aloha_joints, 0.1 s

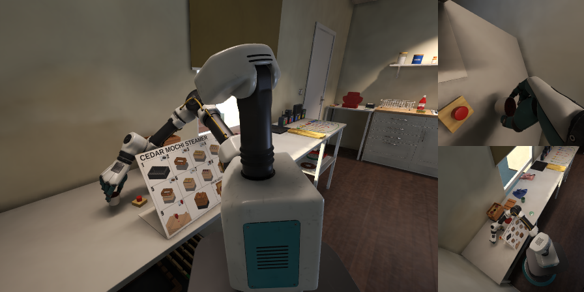R joints -31 131 98 9 34 49, 537 -292 946, 34 -4 -94, 13 99 0, 27, tips 15 16 124, 15 72 125, 7 44 68, -9 40 60, -21 40 54. Torso joints 248. Base. Camera 103 360 1399, 3 -94 -34, -100 -4 1
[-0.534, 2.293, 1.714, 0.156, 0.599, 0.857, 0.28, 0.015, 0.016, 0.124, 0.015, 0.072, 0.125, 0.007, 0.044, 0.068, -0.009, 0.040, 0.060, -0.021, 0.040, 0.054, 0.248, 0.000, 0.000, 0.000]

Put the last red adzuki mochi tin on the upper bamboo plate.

[-0.390, 2.176, 1.643, -0.123, 0.666, 1.179, 0.12, 0.015, 0.030, 0.122, 0.016, 0.060, 0.122, 0.007, 0.044, 0.065, -0.009, 0.041, 0.057, -0.021, 0.040, 0.052, 0.248, 0.000, 0.000, 0.000]
